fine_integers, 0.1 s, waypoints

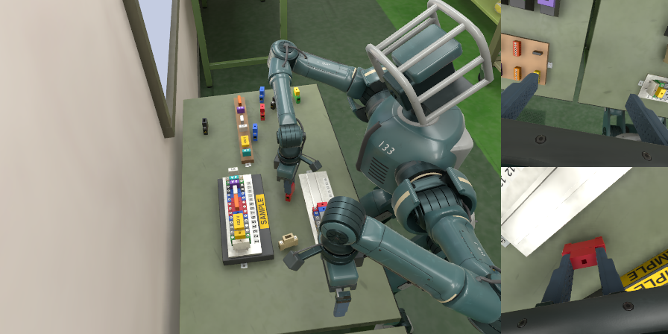R 351 -48 50, 0 0 -100, 43 90 0, 29. L 337 401 279, 0 -1 -100, -1 -100 1, 110. Base. Camera 481 772 1028, -1 -68 -73, -99 9 -7
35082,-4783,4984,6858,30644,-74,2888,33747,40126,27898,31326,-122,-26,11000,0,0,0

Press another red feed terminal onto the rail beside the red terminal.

35082,-4783,5984,6870,30642,-75,1880,33723,40109,28005,31406,18,-1,11000,20,-8,0
